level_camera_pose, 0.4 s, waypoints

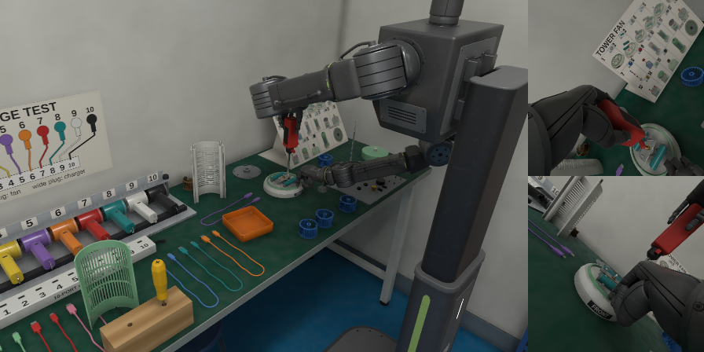R 144 738 1295, -38 86 34, -63 -51 59, 0, tips 17 37 67, 14 42 105, 5 37 63, -9 34 56, -19 32 50. L 116 550 1368, 1 100 -1, 45 -1 -89, 35, tips 13 -15 104, 18 -64 105, 4 -63 105, -10 -63 102, -23 -59 92. Base. Camera 1582, 1 48 88, 100 -2 0
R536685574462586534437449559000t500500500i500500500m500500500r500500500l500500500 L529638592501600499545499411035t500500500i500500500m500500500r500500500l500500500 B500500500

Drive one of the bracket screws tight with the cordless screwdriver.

R536686574464587533436451559000t500500501i501492497l500500501 L529639592501600500545499411021t502457480i499526492m500514496r501507498l500499500
